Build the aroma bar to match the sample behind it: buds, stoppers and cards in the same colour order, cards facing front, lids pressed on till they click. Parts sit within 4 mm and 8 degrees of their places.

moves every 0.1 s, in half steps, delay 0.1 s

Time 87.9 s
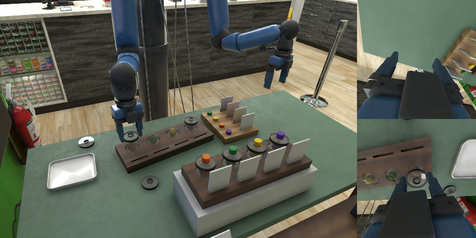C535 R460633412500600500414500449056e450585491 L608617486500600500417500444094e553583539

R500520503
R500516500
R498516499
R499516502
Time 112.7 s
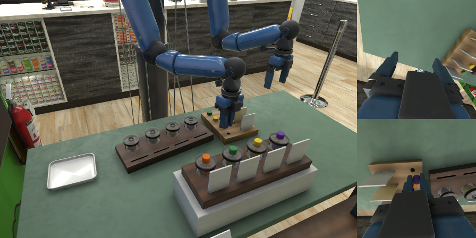C535 R546635435500600500414500449021e478579475 L608617486500600500417500444094e553583539

R407464529
R403470531
R408478530
R419490526
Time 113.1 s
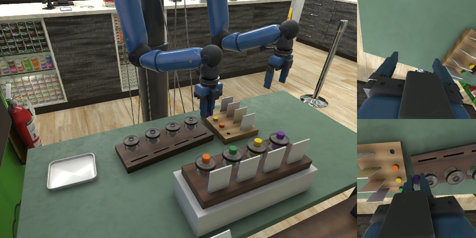C535 R524627442501600500414500449021e459584486 L608617487500600500417500444094e553583539

R438504521
R462516513
R479518507
hold
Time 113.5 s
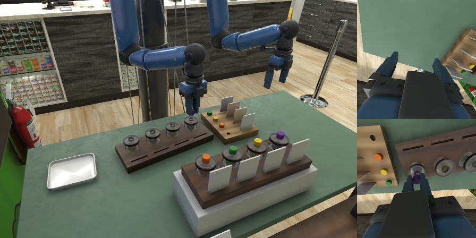C535 R515629445500600500414500449021e452585491 L608617487500600500417500444094e553583539

hold
R500500500
hold
R500504500
R500512500
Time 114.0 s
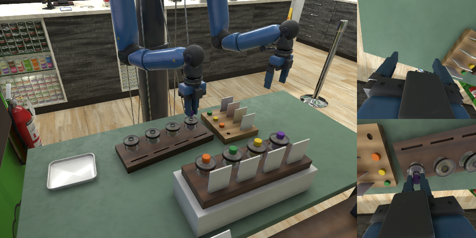C535 R514629445500600500414500449021e451585492 L608617487500600500417500444094e553583539

R500518500
R500518500
R500516500
R500514500
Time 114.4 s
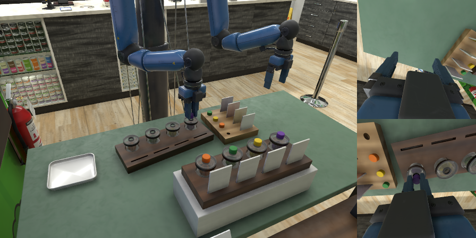C535 R514633445500600500414500449021e450585492 L608617487500600500417500444094e553583539

R500510500
hold
hold
hold
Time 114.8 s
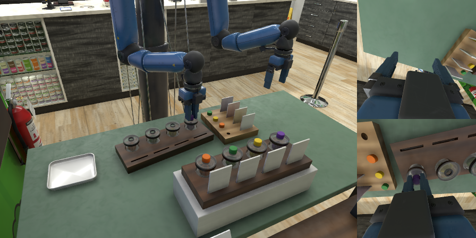C535 R514634445500600500414500449021e450585492 L608617487500600500417500444094e553583539

R500502500500500500520
hold
hold
hold
hold
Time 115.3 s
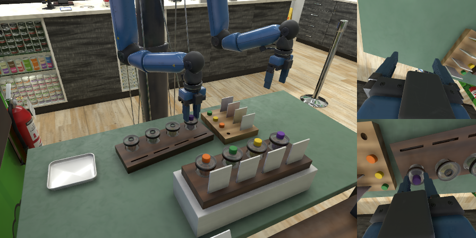C535 R514635445500600500414500449041e450585492 L608617487500600500417500444094e553583539

hold
R500490500
R500474500
R508466503
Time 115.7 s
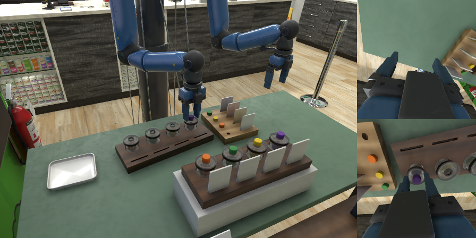C535 R514633445500600500414500449041e450585492 L608617487500600500417500444094e553583539

R517468508
R532478515
R551488522
R568500527
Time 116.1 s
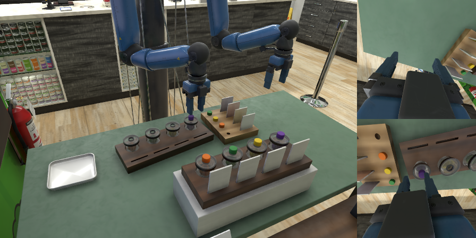C535 R519627448500600500414500449041e453585490 L608617487500600500417500444094e553583539

R578510533
R577520532
R566526529
R547530521
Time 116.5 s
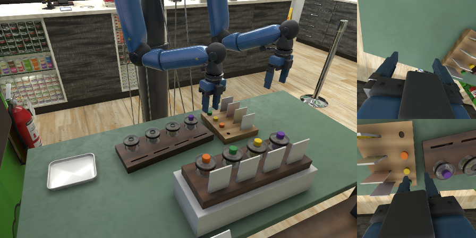C535 R537631455499600500414499449041e465583486 L608617487500600500417500444094e553583539

R526532512
R511526506
hold
hold
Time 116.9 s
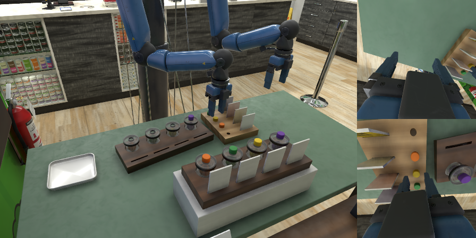C535 R541637457500600500414500449041e467583486 L608617487500600500417500444094e553583539

hold
R500500500
R500510500
R500526500
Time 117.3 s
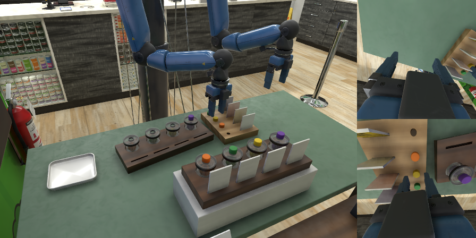C535 R541637457500600500414500449041e467583486 L608617487500600500417500444094e553583539

R500534500
R500532500
R500520500
R500508500
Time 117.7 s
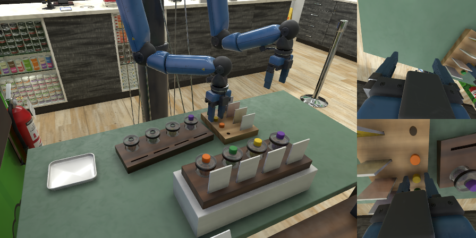C535 R541644457500600500414500449041e467583486 L608617487500600500417500444094e553583539

hold
hold
R500500500500500500460
hold
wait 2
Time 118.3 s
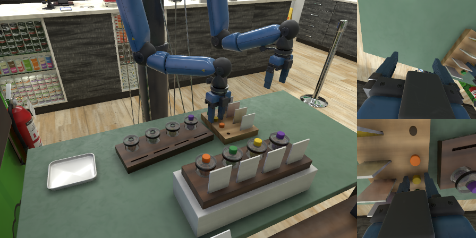C535 R541644457500600500414500449035e467583486 L608617487500600500417500444094e553583539

hold
hold
R498494499
R498476499
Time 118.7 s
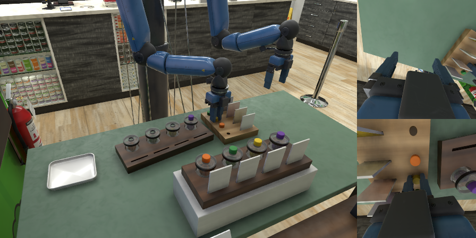C535 R541644457500600500414500449021e467583486 L608617487500600500417500444094e553583539

R496458499
R481446492
R462442483
R441446472
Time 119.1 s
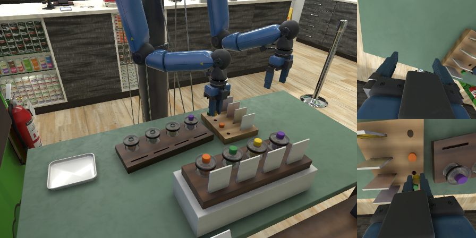C535 R537633455500600500414500449021e464584486 L608617487500600500417500444094e553583539

R421452461
R406464458
R400476455
R400486453
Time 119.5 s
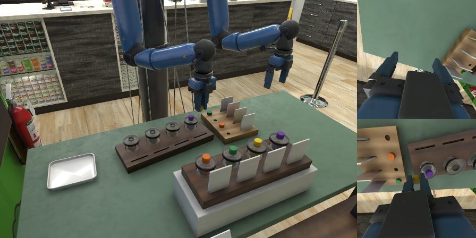C535 R518624446501600500414501449021e454585489 L608617486500600500417500444094e553583539

R403492452
R414504458
R429516465
R451526475
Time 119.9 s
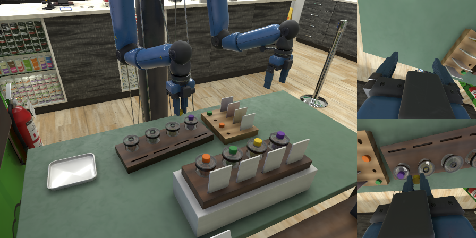C535 R501624437501600500414501449021e449585493 L608617487500600500417500444094e553583539

R474532485
R491522493
R497508498
hold
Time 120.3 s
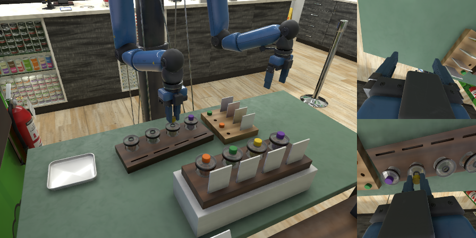C535 R496629434500600500414500449021e447585496 L608617487500600500417500444094e553583539

hold
R500508500
R502516501
R500518503
R499516502
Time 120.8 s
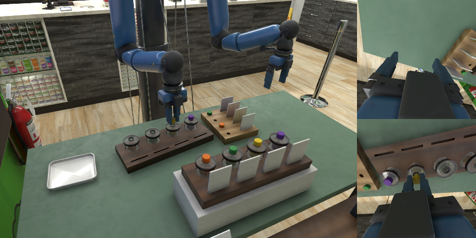C535 R496631434500600500414500449021e447585496 L608617487500600500417500444094e553583539

R500514500
R500512500
hold
R500502500
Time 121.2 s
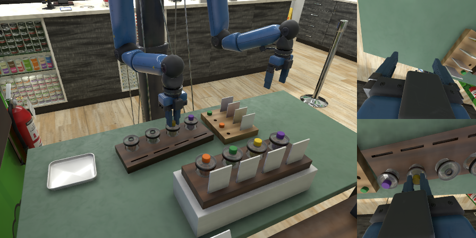C535 R496634434500600500414500449021e446585496 L608617487500600500417500444094e553583539

hold
hold
R500502500500500500520
hold
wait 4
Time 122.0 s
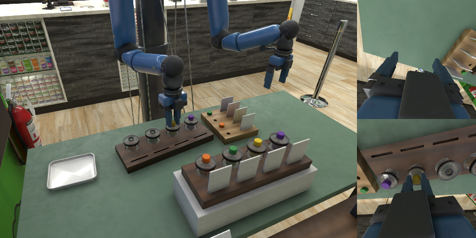C535 R496635435500600500414500449032e446585496 L608617487500600500417500444094e553583539

hold
hold
R500488500
R502470501
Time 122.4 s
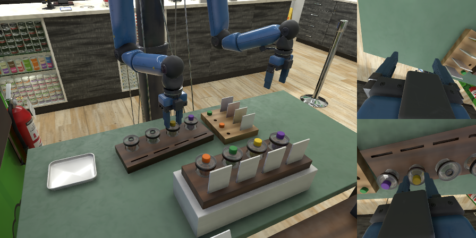C535 R496635435500600500414500449041e446585496 L608617487500600500417500444094e553583539

R509460507
R525462517
R544472532
R564484548
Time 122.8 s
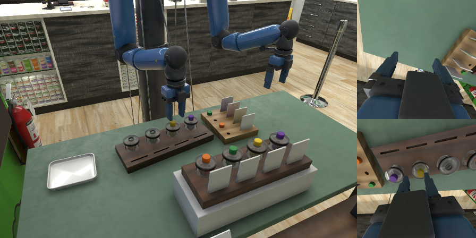C535 R500627437500600500414500449041e447585495 L608617486500600500417500444094e553583539

R576496562
R580506570
R582512571
R580518570
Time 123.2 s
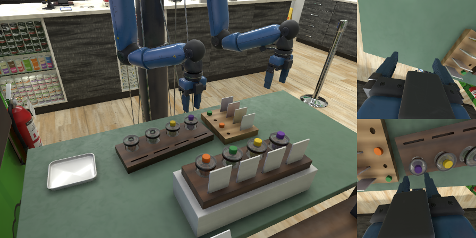C535 R517626451499600499414499449041e450585492 L608617487500600500417500444094e553583539

R576524569
R569528564
R556532549
R537534531
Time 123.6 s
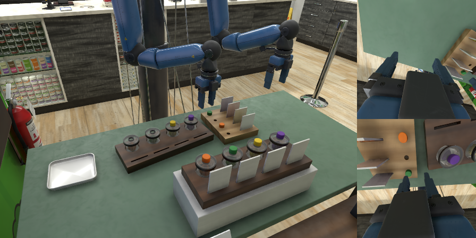C535 R532632465499600499414499449041e456585490 L608617487500600500417500444094e553583539

R519526518
hold
R500502500
hold
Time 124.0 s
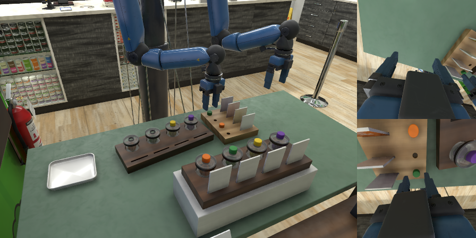C535 R536636468500600500414500449041e459584490 L608617487500600500417500444094e553583539

hold
R501518498
R501534498
R501536498
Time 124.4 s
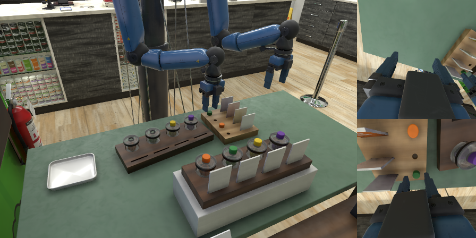C535 R536639468500600500414500449041e459584490 L608617487500600500417500444094e553583539

R500528500
R500514500
hold
hold
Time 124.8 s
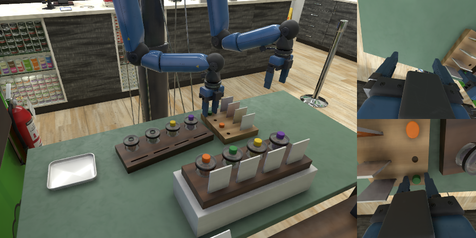C535 R536644468500600500414500449041e459584490 L608617487500600500417500444094e553583539

R500500500500500500460
hold
hold
hold
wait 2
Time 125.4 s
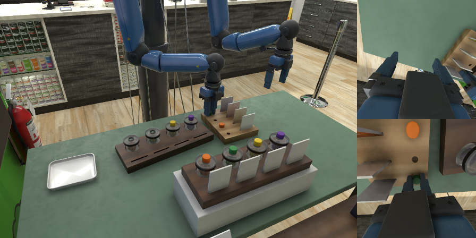C535 R536644468500600500414500449021e459584490 L608617487500600500417500444094e553583539

R499496502
R497478500
R495460496
R481450488
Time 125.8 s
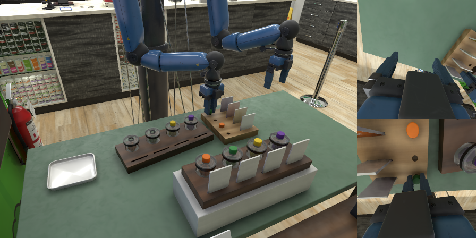C535 R536641468500600500414500449021e459584490 L608617487500600500417500444094e553583539

R466448479
R445452463
R428458449
R419468442
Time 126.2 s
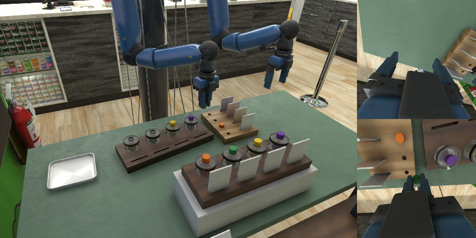C535 R525629460500600500414501449021e452585491 L608617487500600500417500444094e553583539

R417476438
R416482435
R416486435
R416490435
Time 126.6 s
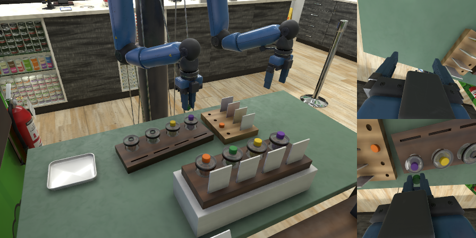C535 R509625448501600501414501449021e447585494 L608617487500600500417500444094e553583539

R416492432
R415496434
R416502435
R423510440
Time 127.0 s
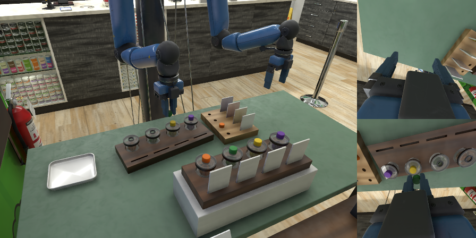C535 R491623434501600501414501449021e446585497 L608617487500600500417500444094e553583539

R434518448
R456526466
R475528480
R489518491
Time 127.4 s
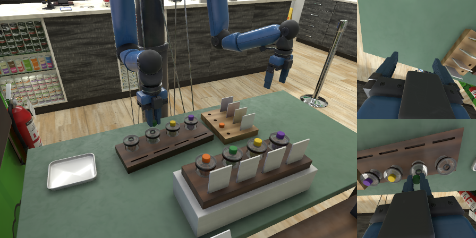C535 R478628424500600500414500449021e448585496 L608617486500600500417500444094e553583539

hold
hold
R500500500
R500502500
R500508500
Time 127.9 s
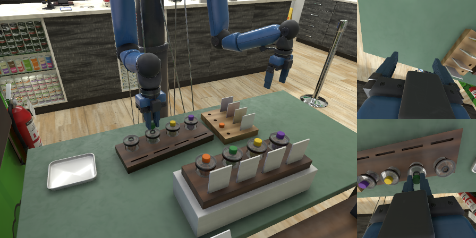C535 R478629423500600500414500449021e448585496 L608617487500600500417500444094e553583539

R500516500
R500518500
R500516500
R500514500
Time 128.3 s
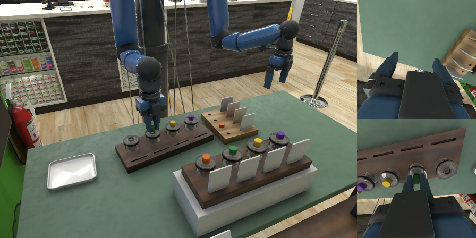C535 R478633423500600500414500449021e448585497 L608617487500600500417500444094e553583539

R499512502
R499508502
hold
hold
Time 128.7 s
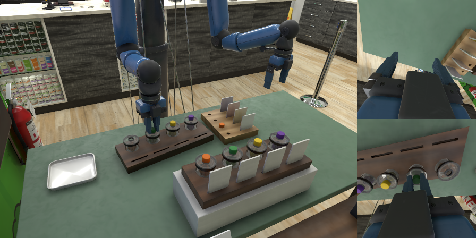C535 R478634423500600500414500449021e448585497 L608617487500600500417500444094e553583539

R500502500501500498520
hold
hold
hold
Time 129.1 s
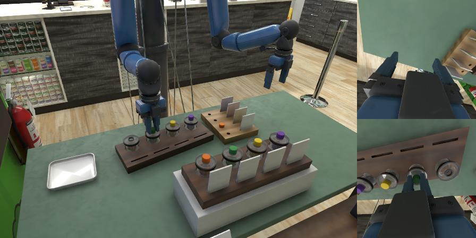C535 R478634423500600500414500449021e448585497 L608617487500600500417500444094e553583539

hold
hold
hold
hold
R500490500
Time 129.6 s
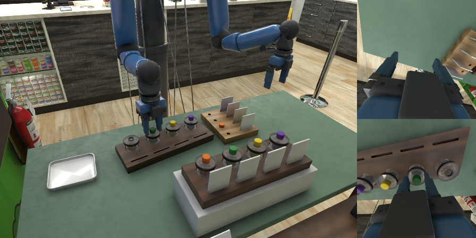C535 R478635423500600500414501449041e448585497 L608617487500600500417500444094e553583539

R502472501
R511462506
R526464512
R550470521
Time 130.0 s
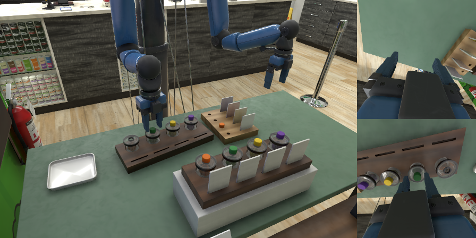C535 R479629424500600500414500449041e448585496 L608617487500600500417500444094e553583539

R572478528
R588488530
R595494531
R599500532
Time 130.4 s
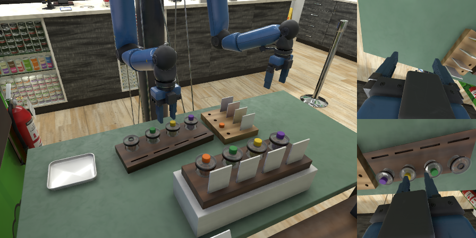C535 R493625430500600500414500449041e449585493 L608617487500600500417500444094e553583539

R601504530
R600506527
R602508529
R602512529
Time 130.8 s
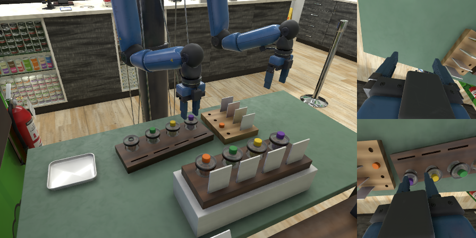C535 R515625436500600500414500449041e456585487 L608617486500600500417500444094e553583539

R600516527
R594522525
R584530525
R564534519
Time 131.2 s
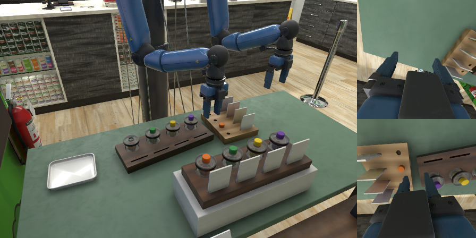C535 R536629442500600500414500449041e468582482 L608617487500600500417500444094e553583539

R539534512
R518526506
R506514502
hold
